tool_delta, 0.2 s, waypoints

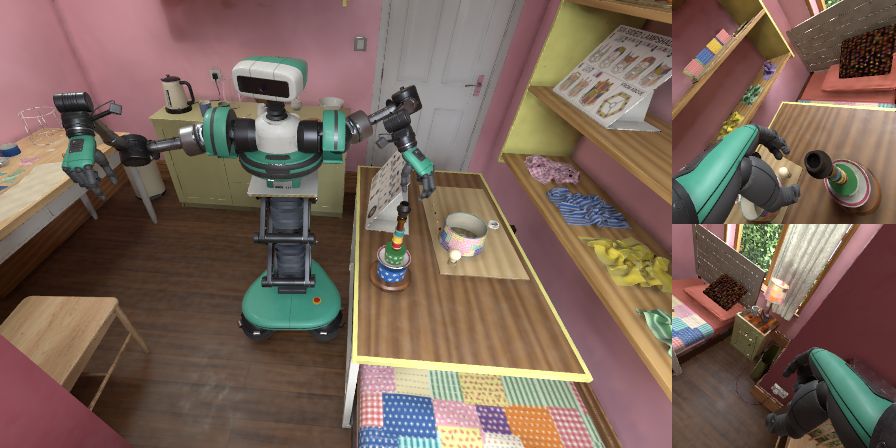R -597 496 719, 17 99 1, 12 -1 -99, 39, tips 15 10 125, 15 83 126, 6 44 74, -10 40 66, -21 39 59. L 261 554 824, 1 100 1, -76 0 65, 44, tips 15 -17 124, 24 -76 125, 6 -76 125, -10 -40 66, -22 -39 59. Base. Camera 1705, 2 64 77, 100 -3 0

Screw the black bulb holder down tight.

R499500500501501500501t500500500i500501500m500500500r500500500l501500500 L528502500500500454499t500499500i500500500m500501500r500500501l500501500 B499500500
